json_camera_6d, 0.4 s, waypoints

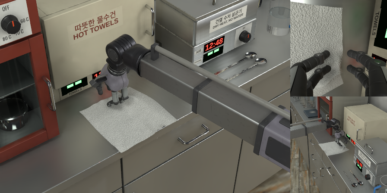R -117 -4 1604, -20 54 82, -58 -74 35, 35, tips 18 -26 147, 18 26 147, -18 26 146, -18 -25 147. Camera 1908, -1 -76 -64
{"arm": {"position": [-0.117, -0.004, 1.604], "rotation": [-0.789, 0.406, -0.462, -0.581, -0.736, 0.346], "gripper": 0.035, "thumb": [0.018, -0.026, 0.147], "index": [0.018, 0.026, 0.147], "middle": [-0.018, 0.026, 0.146], "ring": [-0.018, -0.025, 0.147]}}

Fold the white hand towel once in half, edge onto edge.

{"arm": {"position": [-0.117, 0.003, 1.611], "rotation": [-0.787, 0.405, -0.465, -0.606, -0.644, 0.466], "gripper": 0.037, "thumb": [0.018, -0.026, 0.147], "index": [0.018, 0.026, 0.147], "middle": [-0.018, 0.026, 0.146], "ring": [-0.018, -0.026, 0.146]}}
